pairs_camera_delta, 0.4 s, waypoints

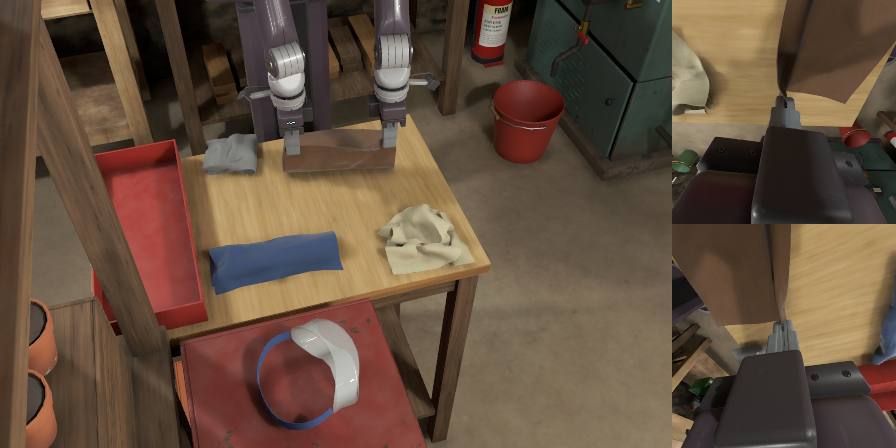R -92 -164 1490, 2 67 74, 12 74 -66, 2. L 114 -180 1495, 2 68 74, -11 -73 67, 2. Base. Camera 1874, -3 -68 -74

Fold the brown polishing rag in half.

R: position x=-7 y=-25 z=+12 rotation rx=-0.1 ry=+2.3 rz=+2.2 grip=-1 | L: position x=-5 y=-17 z=+6 rotation rx=+0.1 ry=+2.5 rz=+1.9 grip=-2 | base forward=+0 left=+0 turn_left=+0.0
